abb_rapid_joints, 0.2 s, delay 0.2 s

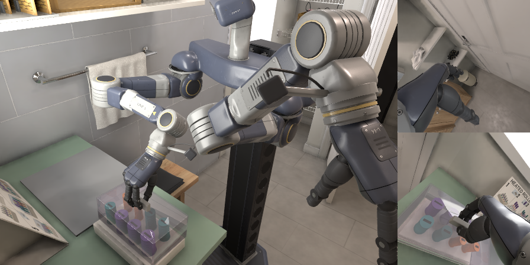R joints 5 95 -91 102 51 -89 89, 457 67 154, 11 -1 -99, 98 14 11, 9, tips 15 34 124, 24 57 126, 7 58 126, -10 43 56, -22 42 51. L joints 9 113 46 61 -90 -101 -4, 420 548 455, -1 0 -100, -26 -97 0, 96, tips 15 12 123, 21 -106 124, 4 -106 125, -13 -107 122, -28 -104 102. Torso joints 576. Base. Camera 725 605 736, -57 -64 -51, -76 65 3
T_ROB_R: MoveAbsJ [5.3,94.6,-90.8,102.1,51.0,-89.1,89.2], vmax, fine, tool0;
T_ROB_R: g_MoveTo 9.2;
T_ROB_R: Set_thumb [14.6,33.8,124.0];
T_ROB_R: Set_index [23.7,57.4,125.6];
T_ROB_R: Set_middle [6.5,58.5,125.5];
T_ROB_R: Set_ring [-10.0,43.2,55.8];
T_ROB_R: Set_little [-21.7,41.9,50.9];
T_ROB_L: MoveAbsJ [8.9,112.9,46.0,61.2,-89.6,-101.4,-4.3], vmax, fine, tool0;
T_ROB_L: g_MoveTo 96.0;
T_ROB_L: Set_thumb [15.1,12.0,123.1];
T_ROB_L: Set_index [21.1,-105.7,124.2];
T_ROB_L: Set_middle [4.0,-106.2,125.3];
T_ROB_L: Set_ring [-12.5,-106.9,121.5];
T_ROB_L: Set_little [-28.1,-104.4,102.2];
Set_torso [575.7];
Set_base [0.0,0.0,0.0];

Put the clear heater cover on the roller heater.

T_ROB_R: MoveAbsJ [6.5,94.1,-90.9,101.4,50.5,-87.8,87.8], vmax, fine, tool0;
T_ROB_R: g_MoveTo 0.0;
T_ROB_R: Set_thumb [16.6,47.7,119.6];
T_ROB_R: Set_index [22.2,49.6,122.5];
T_ROB_R: Set_middle [5.8,52.0,122.4];
T_ROB_R: Set_ring [-10.1,42.9,55.8];
T_ROB_R: Set_little [-21.1,41.1,51.6];
Set_base [0.2,0.0,0.0];
